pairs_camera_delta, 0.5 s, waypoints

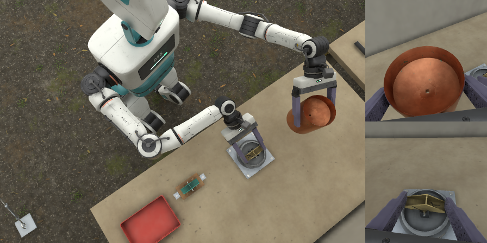R 289 128 1009, 53 72 45, -81 59 2, 79. L 477 -10 909, 20 89 42, -97 24 -7, 115. Base. Camera 1927, 0 -24 -97

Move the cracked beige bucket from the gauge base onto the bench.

R: position x=-7 y=+2 z=-26 rotation rx=+0.0 ry=-0.4 rz=+0.1 grip=-2 | L: position x=+0 y=+0 z=-1 rotation rx=-0.1 ry=+0.0 rz=+0.0 grip=-13 | base forward=+0 left=+0 turn_left=+0.0
